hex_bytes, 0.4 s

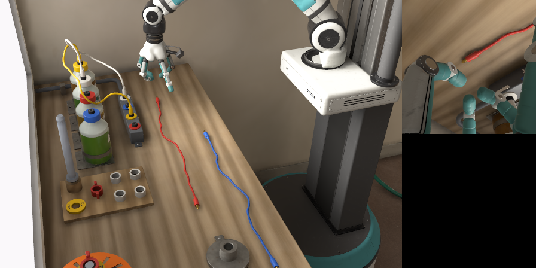R -168 899 1586, -4 100 1, -97 -3 -24, 23, tips 0 -20 133, 113 -37 129, 12 16 132, -11 15 133, -113 -37 129. Base. Camera 998, 0 59 81, 100 0 0

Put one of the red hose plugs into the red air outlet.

8077F8A3686082888AD91800800800800800800800800800800800800800800800800800800
